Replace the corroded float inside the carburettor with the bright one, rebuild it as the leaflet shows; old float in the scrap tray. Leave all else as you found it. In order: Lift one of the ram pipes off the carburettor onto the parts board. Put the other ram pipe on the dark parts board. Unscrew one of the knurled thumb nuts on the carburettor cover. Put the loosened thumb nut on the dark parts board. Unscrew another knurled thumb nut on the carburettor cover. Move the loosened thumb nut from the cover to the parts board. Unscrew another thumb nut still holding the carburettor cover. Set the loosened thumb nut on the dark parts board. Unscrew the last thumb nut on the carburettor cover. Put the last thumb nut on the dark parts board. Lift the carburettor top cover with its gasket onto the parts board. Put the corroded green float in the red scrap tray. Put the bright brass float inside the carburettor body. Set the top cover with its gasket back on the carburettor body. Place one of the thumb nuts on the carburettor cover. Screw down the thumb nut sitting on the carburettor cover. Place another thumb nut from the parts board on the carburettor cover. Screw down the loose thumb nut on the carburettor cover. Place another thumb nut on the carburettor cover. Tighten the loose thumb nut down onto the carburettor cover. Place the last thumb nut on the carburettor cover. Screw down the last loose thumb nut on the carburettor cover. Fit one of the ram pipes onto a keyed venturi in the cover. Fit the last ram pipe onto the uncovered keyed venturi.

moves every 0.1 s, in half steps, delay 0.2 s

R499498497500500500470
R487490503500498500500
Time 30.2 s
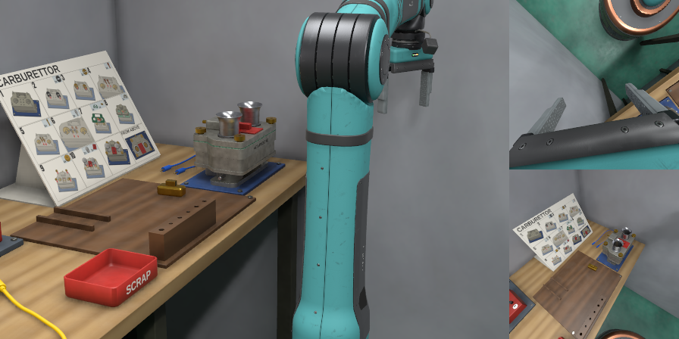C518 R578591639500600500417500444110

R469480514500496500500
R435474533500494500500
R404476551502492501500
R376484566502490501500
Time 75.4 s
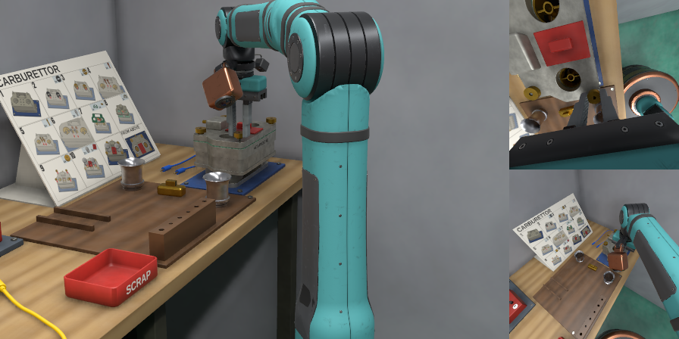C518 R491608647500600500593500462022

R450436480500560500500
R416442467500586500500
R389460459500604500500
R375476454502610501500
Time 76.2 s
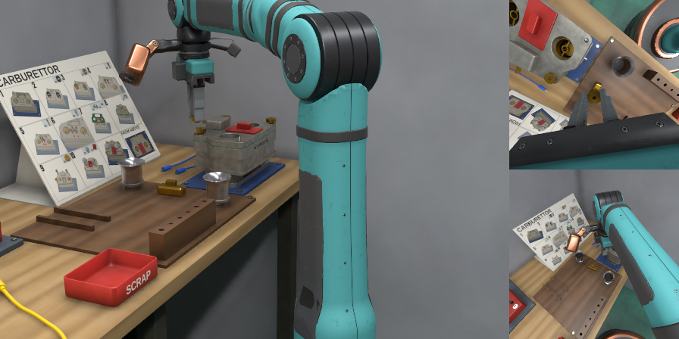C518 R466597638501600500532500405022

R383544456501614503500
R394574461501616503500
R415604469502620501500
R436624475500622500500
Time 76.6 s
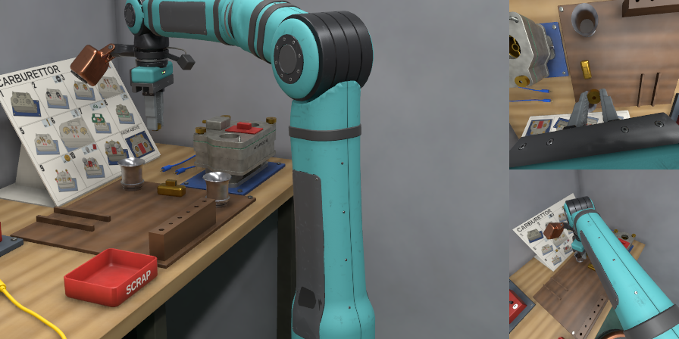C518 R446601631500600500466500406022

R461634483500620500500
R478630489502610501500
R492608494502584501500
R497582496502554501500
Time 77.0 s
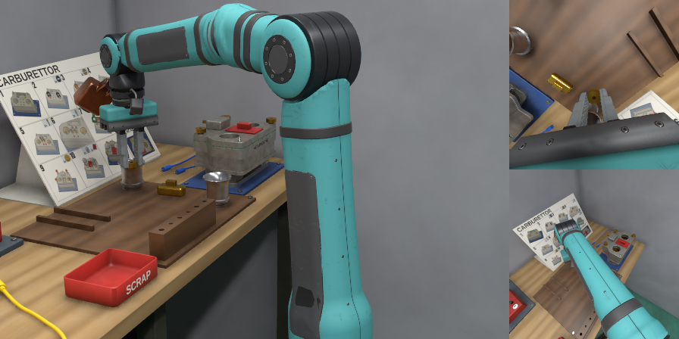C518 R435622627501600499413500451022

R501550498500528500500
R501526498
hold
R501500498502500501516
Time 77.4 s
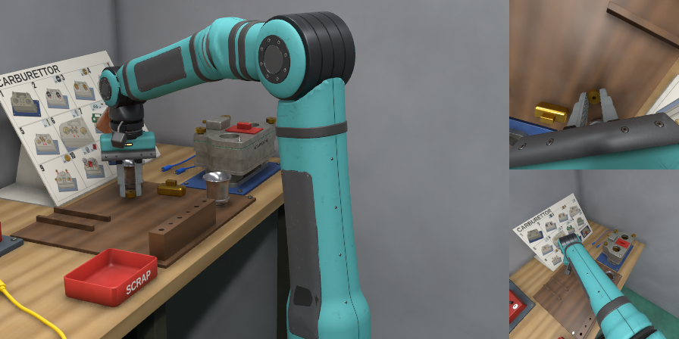C518 R434636626500600500402500481022

hold
hold
hold
hold
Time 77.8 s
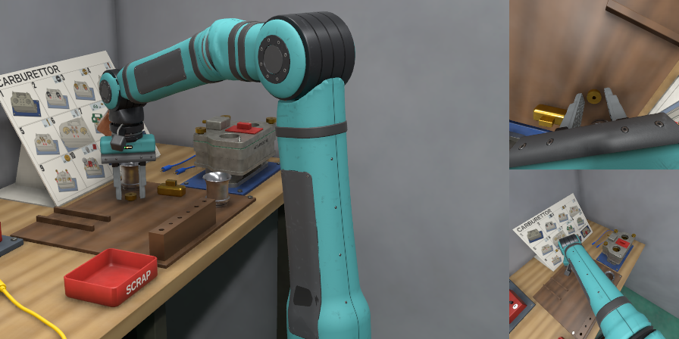C518 R434636626500600500402500482038

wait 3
R502498501
hold
hold
R503498499
hold
hold
R501474498500510500500
R501446498500526500500
